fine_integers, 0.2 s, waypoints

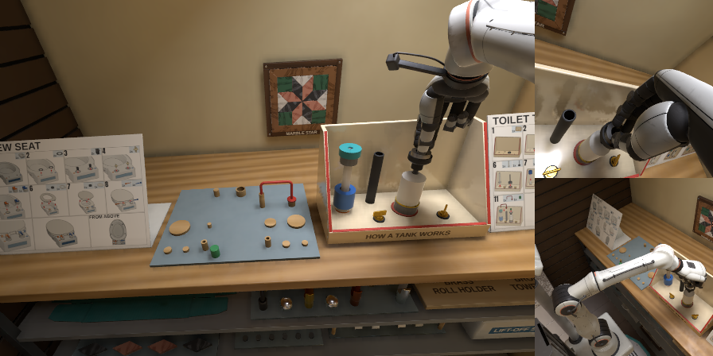R 553 -150 235, 5 0 -100, 86 -51 4, 7, tips 21 53 176, 33 81 177, 9 81 178, -14 57 94, -30 56 85. Base. Camera -14 214 531, 84 1 -54, -2 -100 -5
55328,-15043,23514,27060,15383,646,721,2144,5255,17642,3343,8112,17740,885,8101,17782,-1419,5728,9394,-3033,5572,8454,0,0,0

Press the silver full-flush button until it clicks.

55438,-15096,23309,27058,15382,646,778,2162,5098,17701,3339,8089,17844,887,8081,17787,-1423,5730,9387,-2990,5575,8474,19,1,-4
